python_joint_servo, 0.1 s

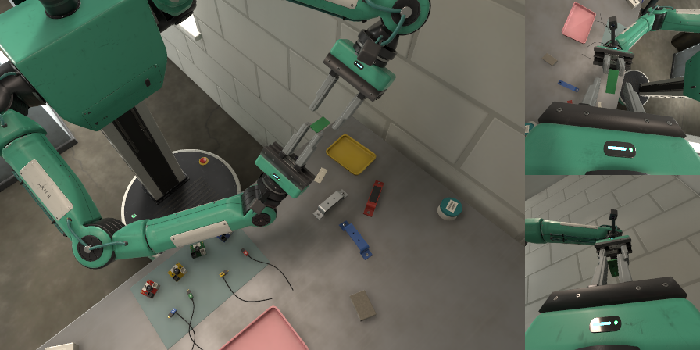R joints 62 5 -67 72 -140 -45 -133, 667 165 379, 14 61 78, 97 6 -22, 19. L joints 135 -12 144 68 63 104 70, 669 209 399, -14 -62 -77, -97 -5 22, 45. Torso joints 648. Camera 954 -145 945, -43 28 -86, 68 73 -10
right.servo_j([1.079, 0.088, -1.164, 1.254, -2.444, -0.792, -2.316])
right.gripper.move(0.019)
left.servo_j([2.349, -0.210, 2.520, 1.191, 1.101, 1.813, 1.230])
left.gripper.move(0.045)
torso.move(0.648)

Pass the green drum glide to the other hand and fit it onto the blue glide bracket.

right.gripper.move(0.000)
left.servo_j([2.349, -0.221, 2.514, 1.189, 1.092, 1.810, 1.230])
